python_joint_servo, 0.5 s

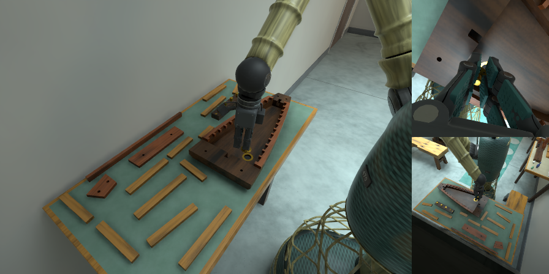R joints 147 22 38 130 -53 -47 68, 531 -67 97, 1 0 -100, -1 -100 0, 10. Torso joints 475. Base. Camera 492 467 587, 22 -71 -67, -96 -29 0
arm.servo_j([2.566, 0.380, 0.660, 2.263, -0.921, -0.820, 1.186])
arm.gripper.move(0.010)
torso.move(0.475)
base.move(0.000, 0.000, 0.000)

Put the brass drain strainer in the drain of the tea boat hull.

arm.servo_j([2.550, 0.381, 0.598, 2.305, -0.990, -0.757, 1.217])
arm.gripper.move(0.000)
